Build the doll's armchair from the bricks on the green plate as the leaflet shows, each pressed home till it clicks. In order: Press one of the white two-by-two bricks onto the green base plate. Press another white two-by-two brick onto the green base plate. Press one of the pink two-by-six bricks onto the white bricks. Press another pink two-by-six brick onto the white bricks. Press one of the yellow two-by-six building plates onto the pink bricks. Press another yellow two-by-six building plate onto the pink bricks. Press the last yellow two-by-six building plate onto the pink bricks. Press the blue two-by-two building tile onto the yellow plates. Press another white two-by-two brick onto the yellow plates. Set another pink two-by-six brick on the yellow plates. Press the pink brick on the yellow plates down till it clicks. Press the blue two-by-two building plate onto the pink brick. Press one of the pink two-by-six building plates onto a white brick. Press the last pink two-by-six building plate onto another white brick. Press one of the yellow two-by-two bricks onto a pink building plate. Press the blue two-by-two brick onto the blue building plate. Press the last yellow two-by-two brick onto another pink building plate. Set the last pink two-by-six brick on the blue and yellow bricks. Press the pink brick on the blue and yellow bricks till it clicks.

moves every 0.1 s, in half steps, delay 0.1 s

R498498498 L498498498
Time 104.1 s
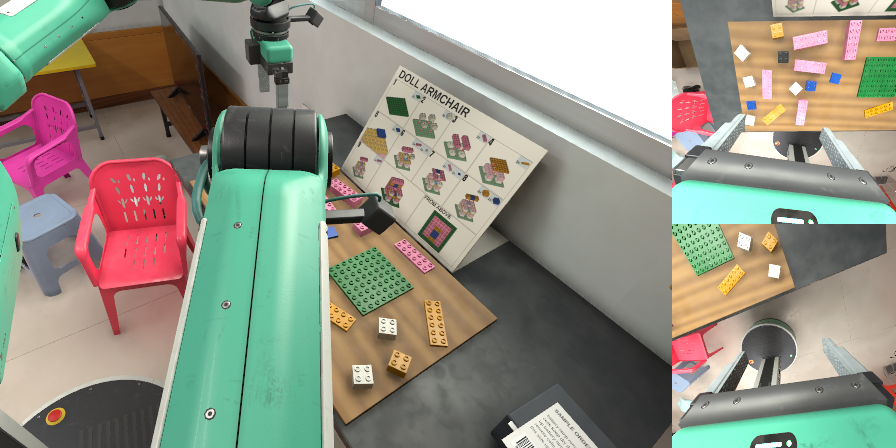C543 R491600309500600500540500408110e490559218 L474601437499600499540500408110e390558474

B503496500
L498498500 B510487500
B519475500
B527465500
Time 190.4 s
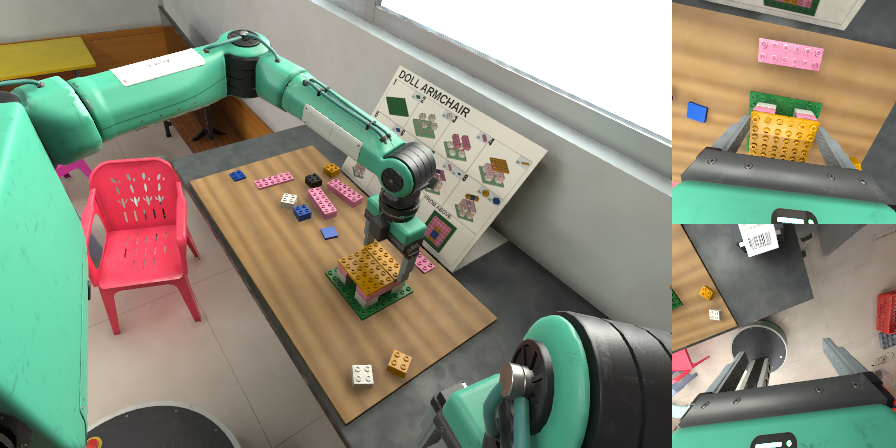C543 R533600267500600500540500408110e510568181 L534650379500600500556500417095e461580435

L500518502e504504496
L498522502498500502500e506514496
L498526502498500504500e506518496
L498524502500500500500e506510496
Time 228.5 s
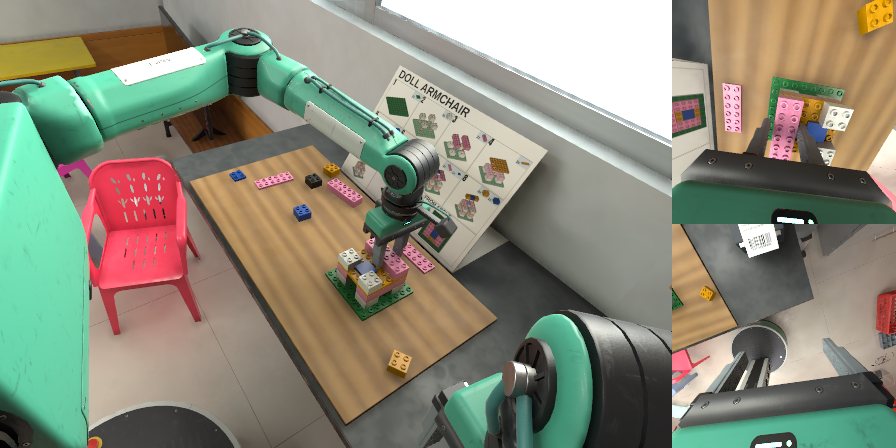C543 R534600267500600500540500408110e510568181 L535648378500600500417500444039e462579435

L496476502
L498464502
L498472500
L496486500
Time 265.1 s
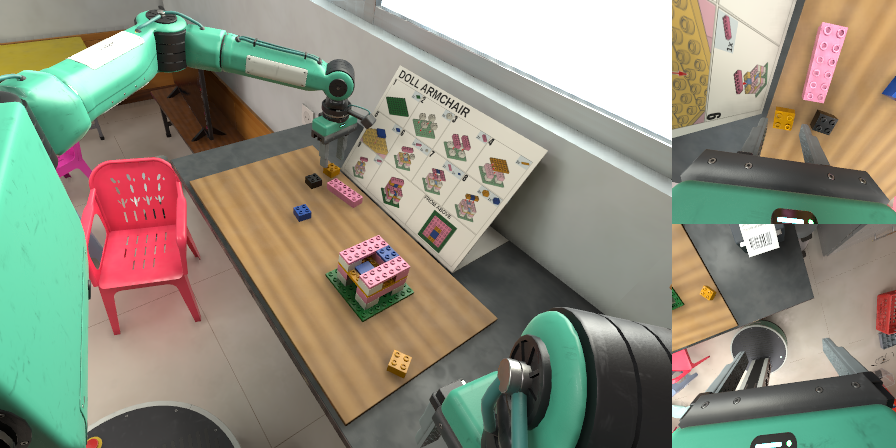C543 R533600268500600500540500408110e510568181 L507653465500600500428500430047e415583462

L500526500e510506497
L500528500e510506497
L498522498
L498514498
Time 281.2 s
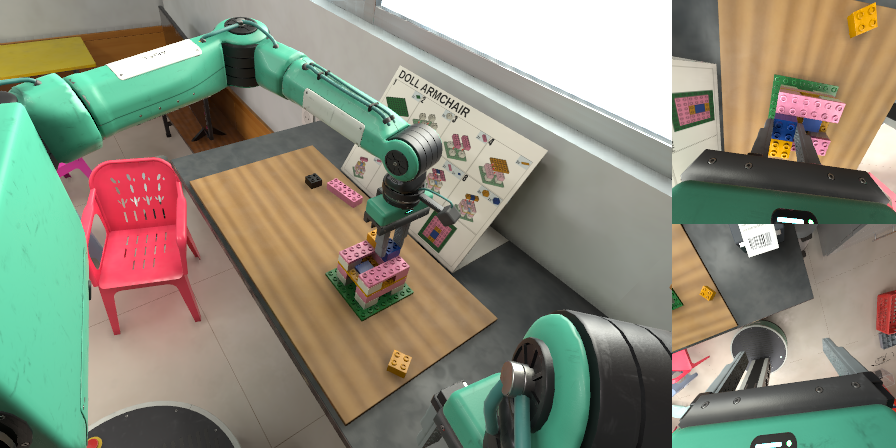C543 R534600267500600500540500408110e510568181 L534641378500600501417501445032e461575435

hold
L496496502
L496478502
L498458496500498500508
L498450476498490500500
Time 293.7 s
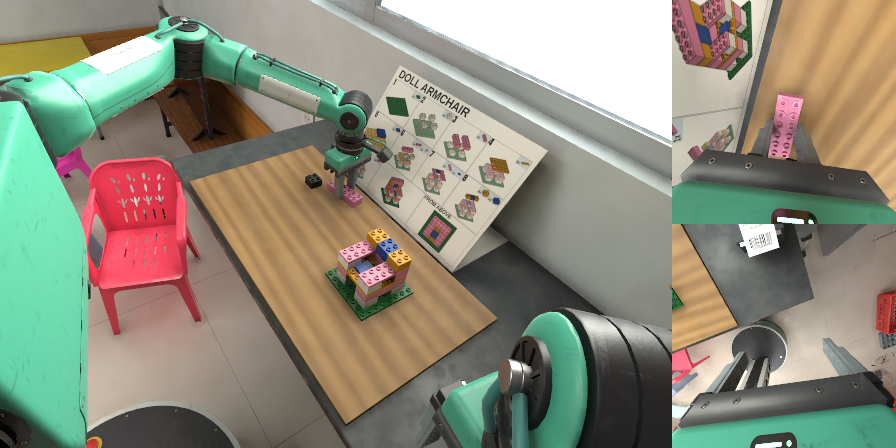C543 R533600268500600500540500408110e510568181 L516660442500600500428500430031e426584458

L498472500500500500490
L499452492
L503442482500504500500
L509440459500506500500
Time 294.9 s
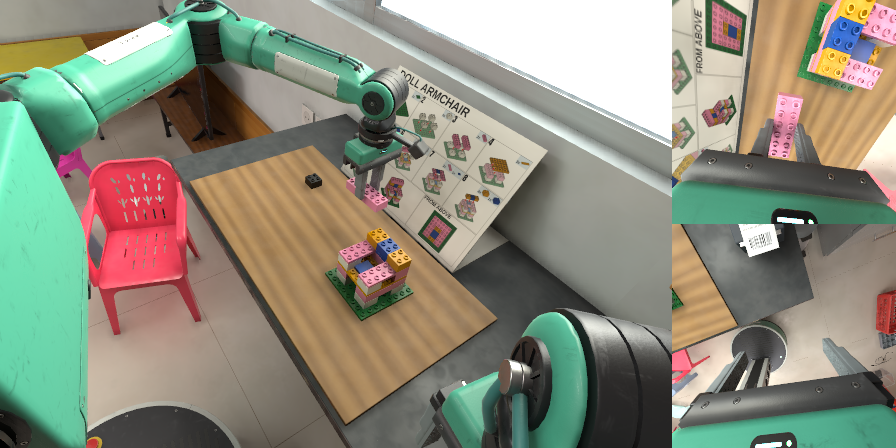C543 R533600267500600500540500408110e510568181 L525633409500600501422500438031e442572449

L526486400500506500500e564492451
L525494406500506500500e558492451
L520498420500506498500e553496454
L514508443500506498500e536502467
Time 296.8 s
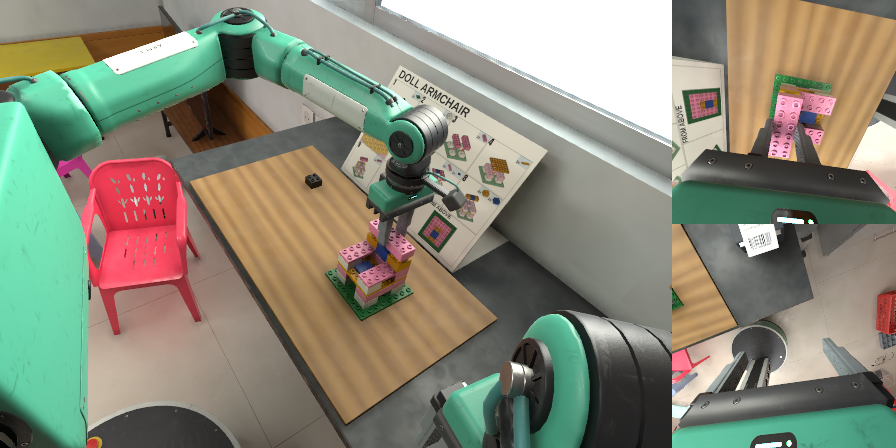C543 R533600267500600500540500408110e510568181 L534633378500600500417500445031e461571435

L498506500
L500504500
hold
L500500500
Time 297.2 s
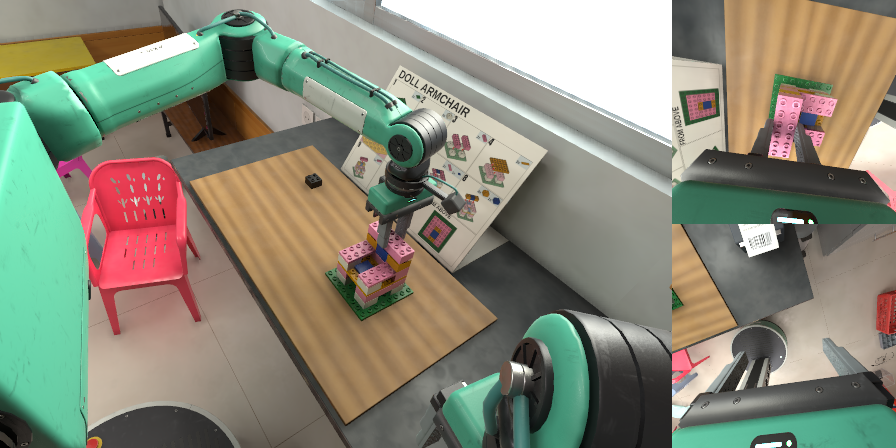C543 R533600267500600500540500408110e510568181 L534635378500600500417500445031e461572435

L500500504
L496500504
L492500505
L492500503
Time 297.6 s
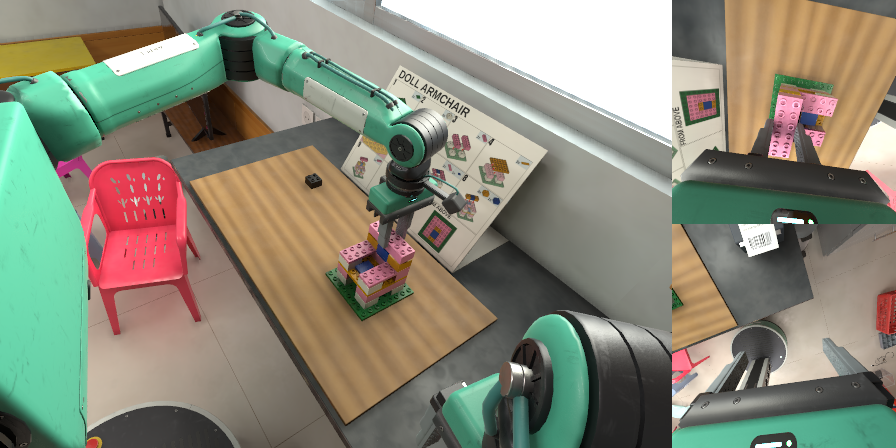C543 R533600267500600500540500408110e510568181 L534635378500600500417500445031e461572435

L494500498
L496500498
L498502500
L498510500
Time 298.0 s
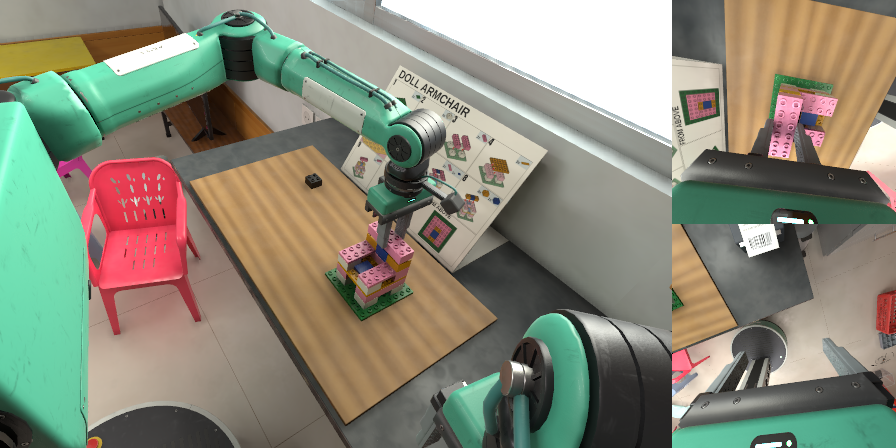C543 R533600267500600500540500408110e510568181 L534635378500600500417500445031e461572435

L498518502
L498522502502502498500
L498528500
L498528502498500502500
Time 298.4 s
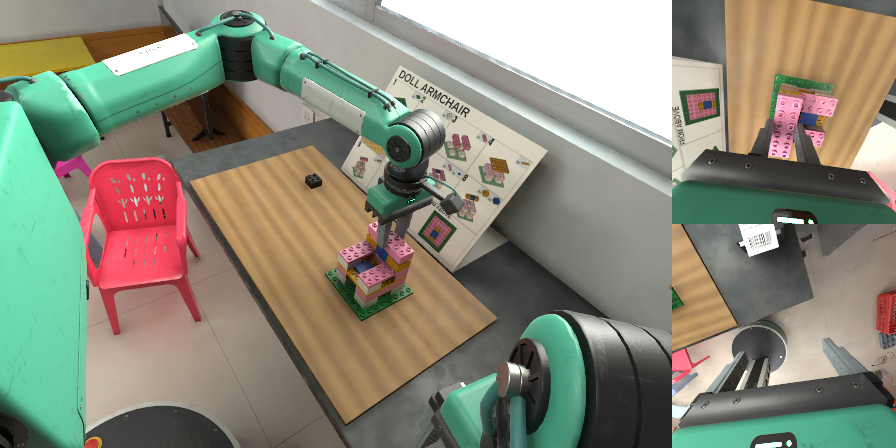C543 R533600267500600500540500408110e510568181 L534635378501600501416501445031e461572435

L498526502494500506500
hold
L498524502502500500500
hold
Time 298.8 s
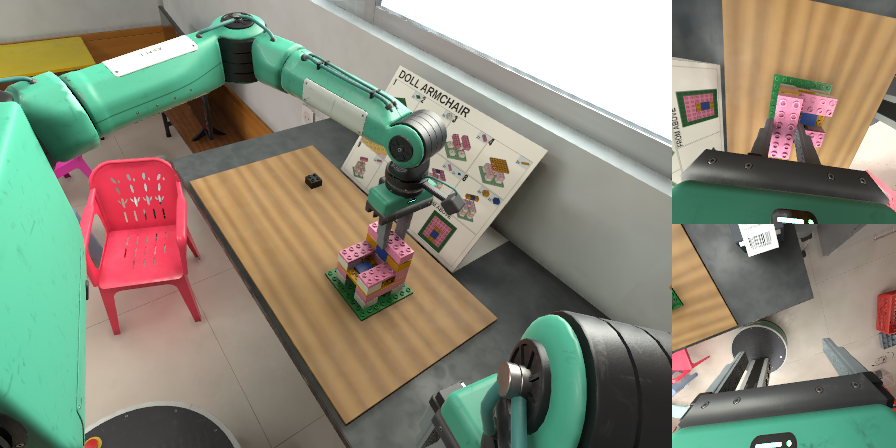C543 R533600267500600500540500408110e510568181 L534636378499600499416499445031e461573435

hold
L498512502
L498502502500500500510
L498498502500500500508
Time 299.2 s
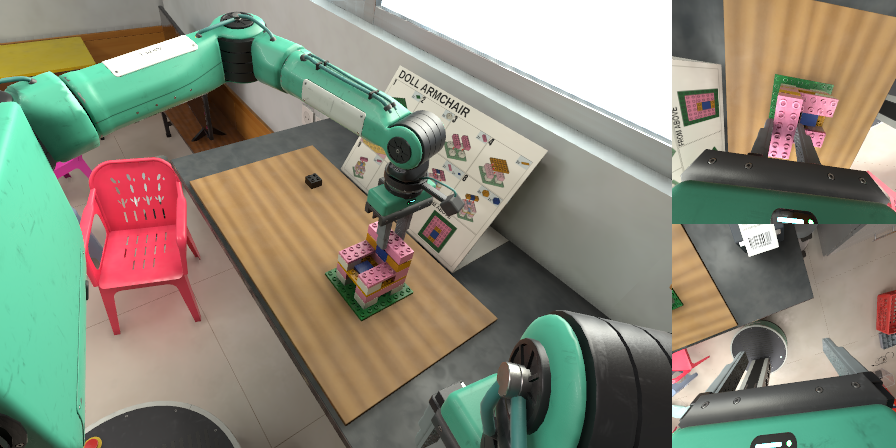C543 R533600267500600500540500408110e510568181 L534636378500600500417500445031e461573435

L496498500
hold
L496494500
L498478502
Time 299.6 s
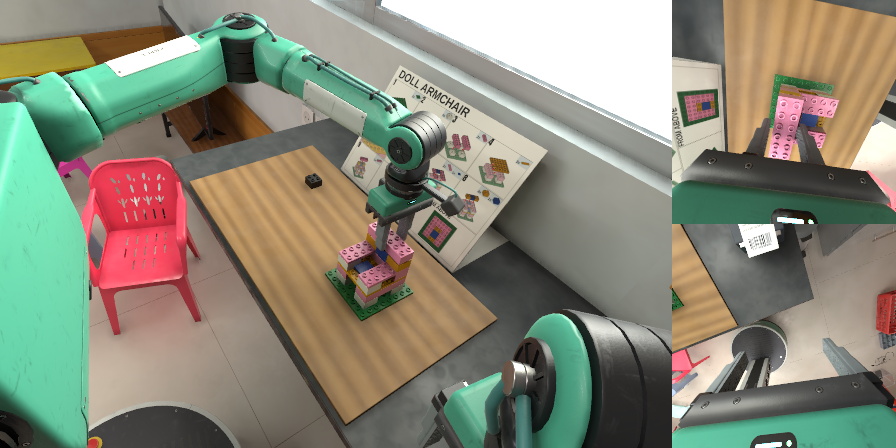C543 R534600267500600500540500408110e510568181 L534636378500600500417500445039e461573435

L498466502e500478496
L496472500
L496486500
hold
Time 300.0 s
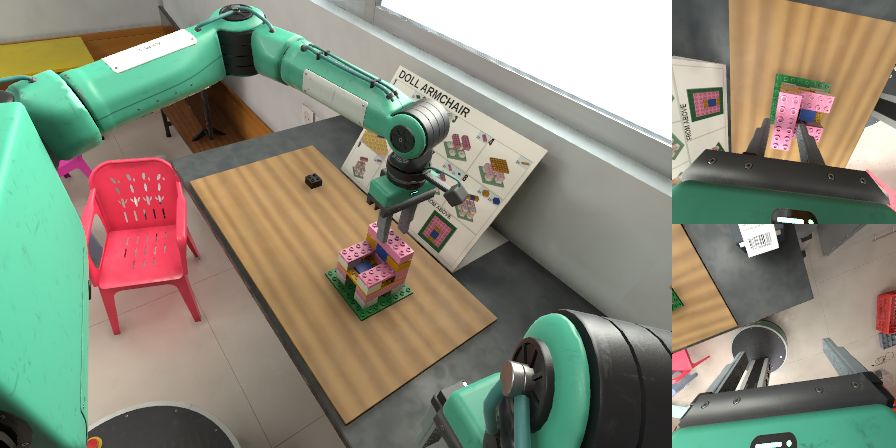C543 R533600267500600500540500408110e510568181 L534631378500600500417500445039e460569435

hold
L498500500500500500474
hold
hold
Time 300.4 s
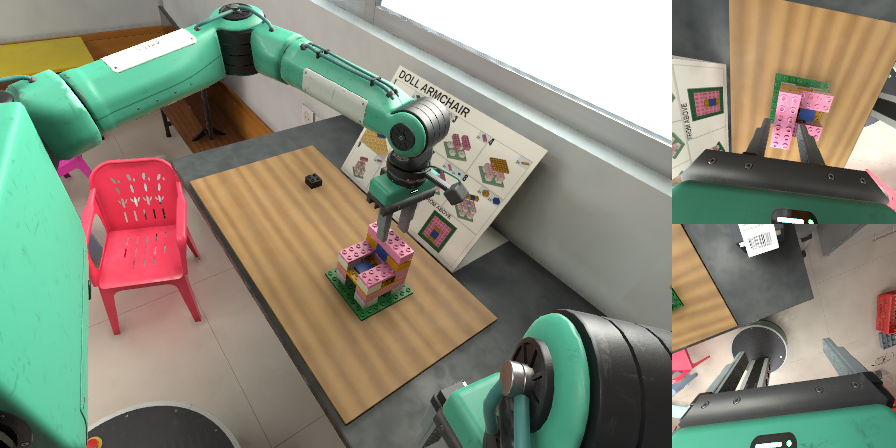C543 R533600267500600500540500408110e510568181 L534630378500600500417500445032e460569435

hold
hold
L496508502
L496516500
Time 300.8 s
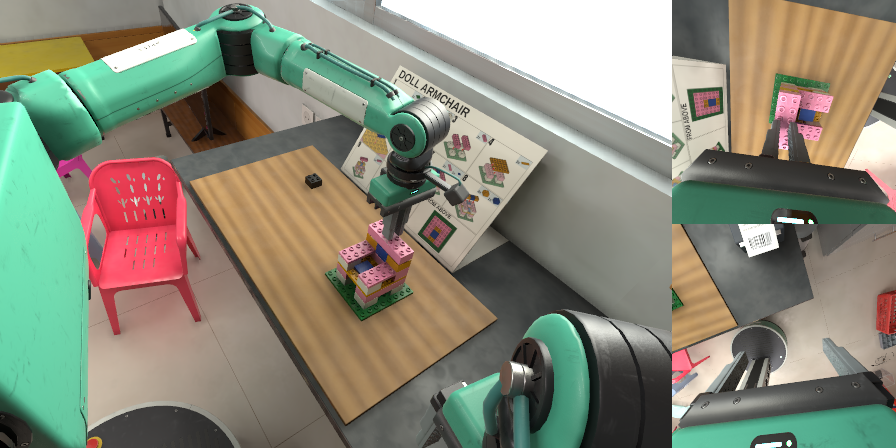C543 R533600267500600500540500408110e510568181 L534631378500600500417500445013e460569435

L496522500
L498528500
L498536500502500498500
L498542500502502498500
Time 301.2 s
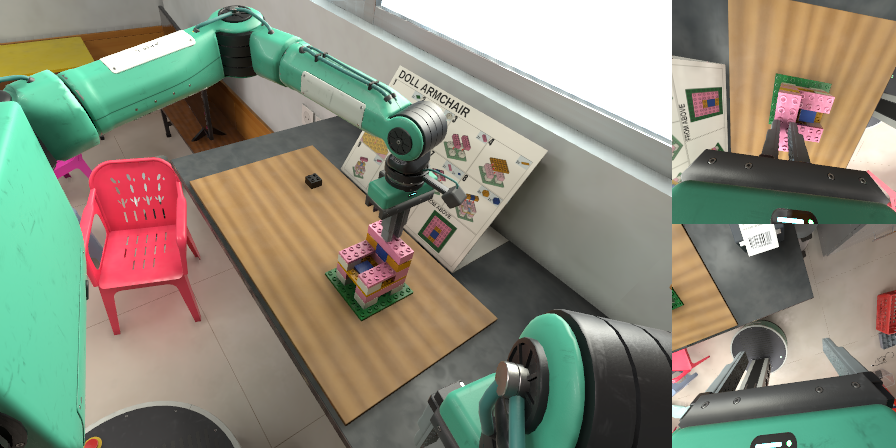C543 R533599267500600500540500408110e510568181 L534632378501600501417501445013e460570435

L498540502498502504500
L498540502495500508500
hold
L498540500502500500500
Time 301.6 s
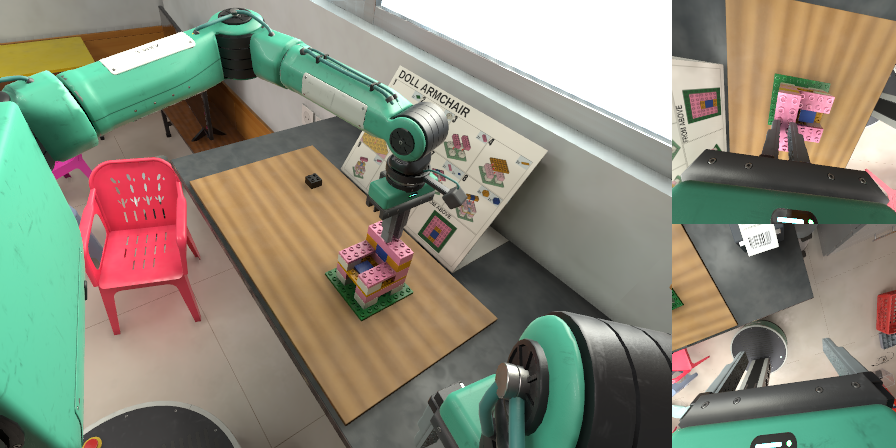C543 R533600267500600500540500408110e510568181 L534632378499600499416499445012e461572435

hold
hold
L498516500
L496492500502500500540
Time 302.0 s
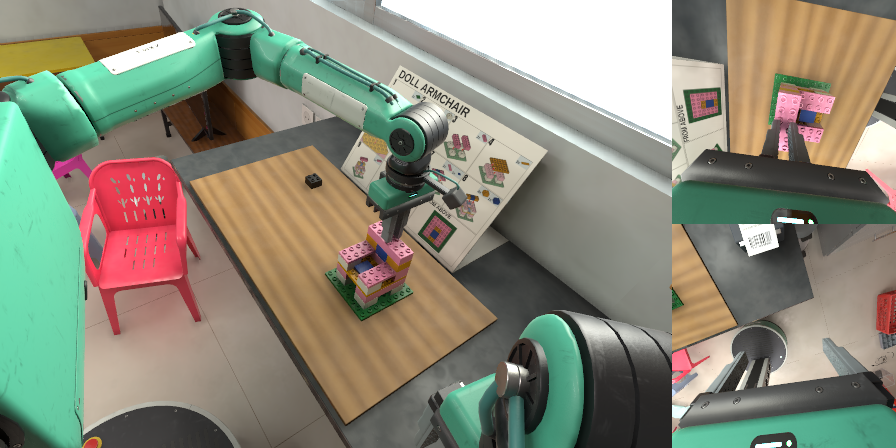C543 R533600267500600500540500408110e510568181 L534632378500600500416499445013e461571434

L490474499502500498540
L480458498500500498540e490474505
L464452497500500498540e483472511
L452450496500500498540e477474516
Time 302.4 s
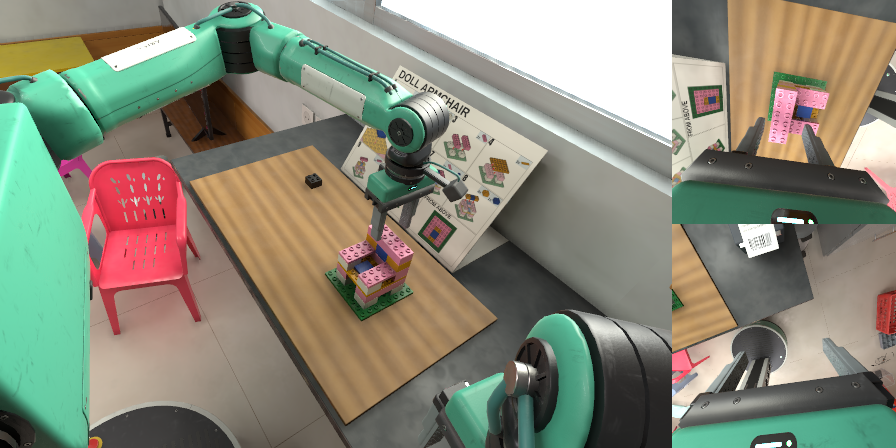C543 R534600267500600500540500408110e510568181 L532627378500600500416500445067e460569435

L443446494500500500533e471472518
L441442493
L441444493
L447450494
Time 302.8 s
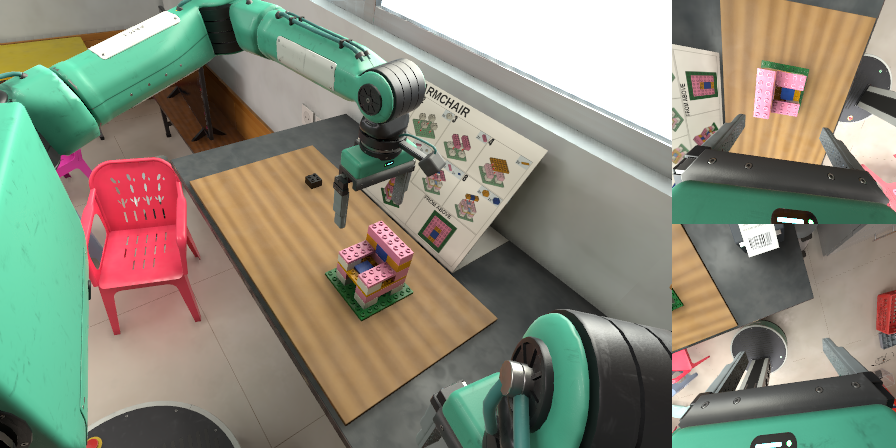C543 R533600267500600500540500408110e510568181 L520615376500600501416501445110e453562439

L456460495
L468470497
L482484499
L492494501
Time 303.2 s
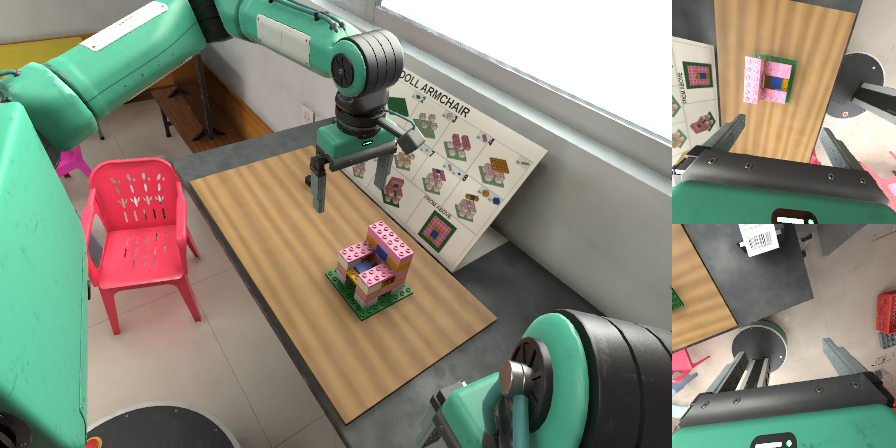C543 R533600267500600500540500408110e510568181 L512607375500600501416501445110e448558442

hold
L498500500
hold
hold
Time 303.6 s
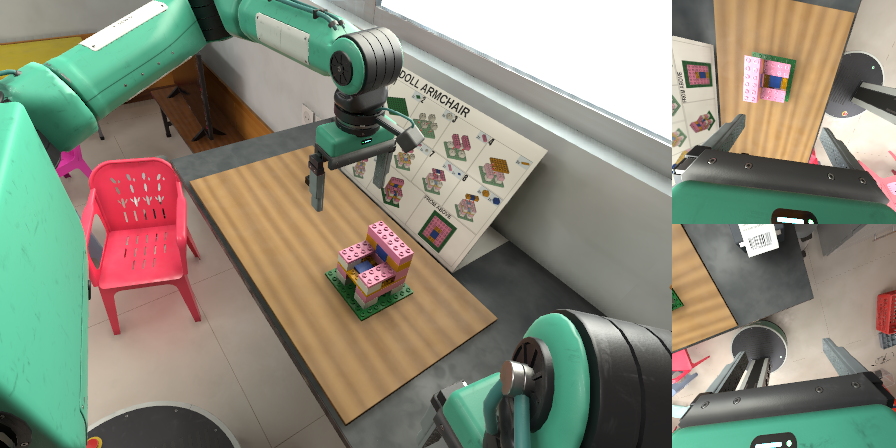C543 R533600267500600500540500408110e510568181 L512607375500600501416500445110e448558442

hold
hold
L498500500
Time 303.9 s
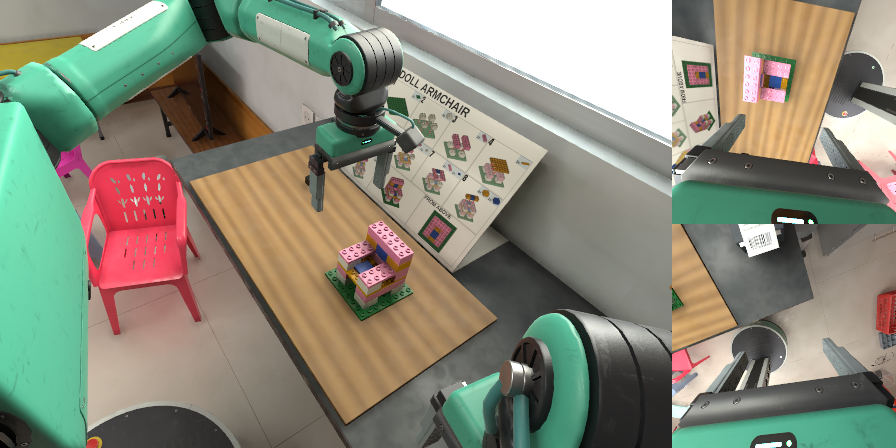C543 R533600267500600500540500408110e510568181 L512607375500600501416500445110e448558442

hold
hold
hold
hold
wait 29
done
